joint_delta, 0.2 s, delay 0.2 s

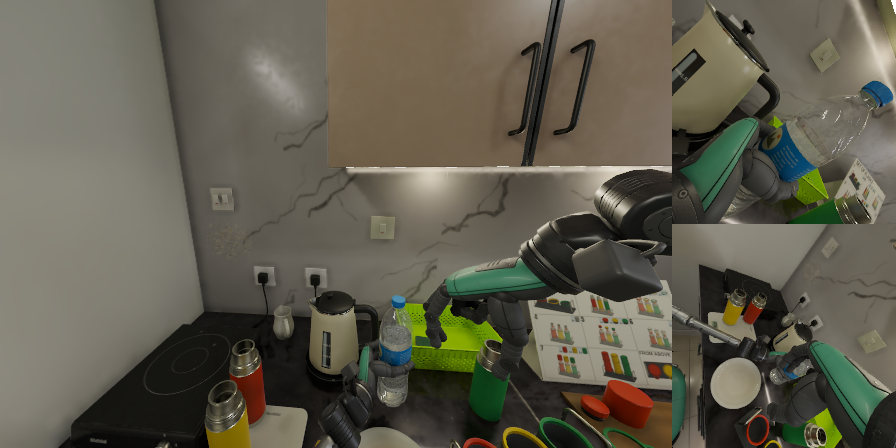R joints 83 64 -49 128 96 -83 18, 368 -132 372, 1 0 -100, 68 74 0, 55, tips 15 12 124, 23 82 126, 6 82 126, -10 41 66, -21 39 59. L joints 22 2 -36 80 -30 -7 132, 590 -103 156, 39 -92 -1, -92 -39 0, 56, tips 12 -13 124, 20 -91 128, 4 -78 125, -12 -84 122, -27 -92 108. Torso joints 348. Base. Head 6 11. Camera 112 9 597, 97 10 -24, 10 -100 0

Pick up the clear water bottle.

R500501500502500500502501t500499500m500501500r500500500l500500500 L395544530750456308497484t507465492i500513501m500518495r500499500l500504502 B500500500
